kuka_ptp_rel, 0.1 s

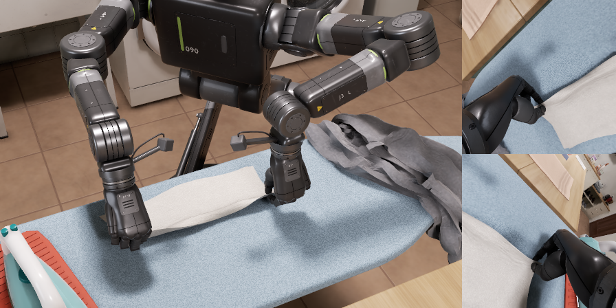R joints 104 -5 -89 38 90 -65 -4, 666 78 904, -4 -15 -99, 69 71 -14, 0, tips 15 30 124, 19 43 123, 6 45 63, -10 43 56, -22 42 51. L joints -36 126 44 109 104 -76 90, 447 286 905, -35 -36 -87, -60 -63 50, 0, tips 15 -37 123, 17 -51 124, 6 -45 63, -10 -43 56, -22 -42 51. Torso joints 188. Camera 1345 517 1893, -68 -25 -69, -35 94 2

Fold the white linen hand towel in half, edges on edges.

R: PTP_REL {A1 0.03, A2 0.07, A3 0.01, A4 0.08, A5 0.01, A6 -0.03, A7 0.01}
R: SET_thumb({thumb_x -0.1, thumb_y -2.6, thumb_z 0.9})
R: SET_index({index_x -0.7, index_y 5.0, index_z 2.4})
R: SET_ring({ring_x 0.1, ring_y -0.6, ring_z 1.1})
L: GRIP(0.3)
